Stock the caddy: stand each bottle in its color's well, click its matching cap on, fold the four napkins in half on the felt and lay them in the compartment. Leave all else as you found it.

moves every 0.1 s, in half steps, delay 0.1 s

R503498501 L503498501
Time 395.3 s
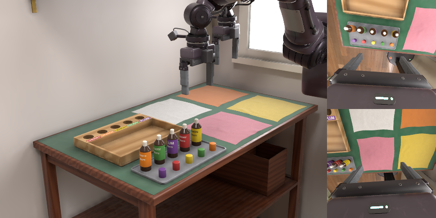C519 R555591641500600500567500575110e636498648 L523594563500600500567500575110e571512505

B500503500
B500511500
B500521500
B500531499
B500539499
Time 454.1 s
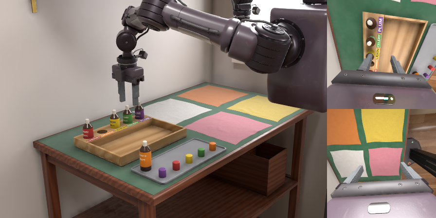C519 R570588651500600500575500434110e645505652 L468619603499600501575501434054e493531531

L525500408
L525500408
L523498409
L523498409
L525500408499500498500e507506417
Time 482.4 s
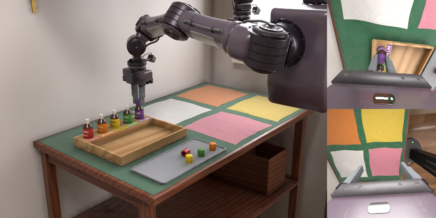C519 R570588652500600500575500434110e645505652 L474627632500600500574500433021e511544567

hold
L503512493
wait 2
L503508493
L503506493
L503502493
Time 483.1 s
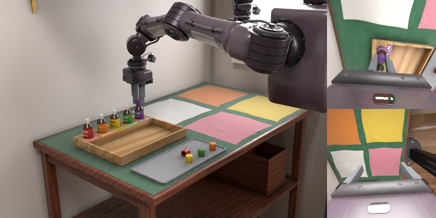C519 R570588652500600500575500434110e645505652 L474627632500600500574500433021e512544567

L503500493
hold
hold
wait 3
L503496493
L503492493
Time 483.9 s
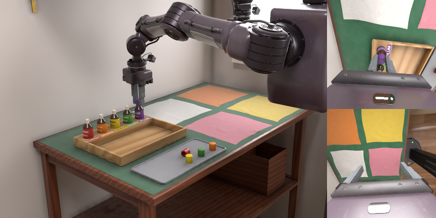C519 R570588652500600500575500434110e645505652 L474627632500600500574500433021e512543567

L503490493
L504490495
hold
L503496493
hold
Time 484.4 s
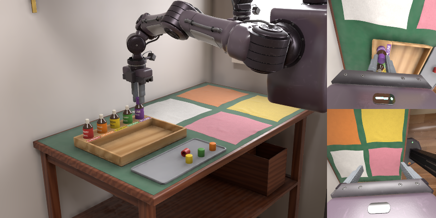C519 R570588652500600500575500434110e645505652 L474626632500600500574500433021e512543567

hold
hold
L503502493
L503506493
L503508493
L503506493
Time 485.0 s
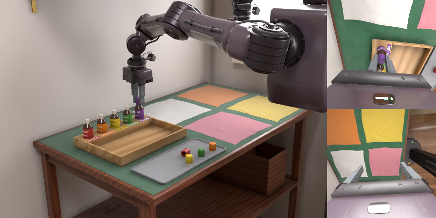C519 R570588652500600500575500434110e645505652 L474627632500600500574500433021e511543567

hold
L503500493
hold
hold
L503500493500500500515
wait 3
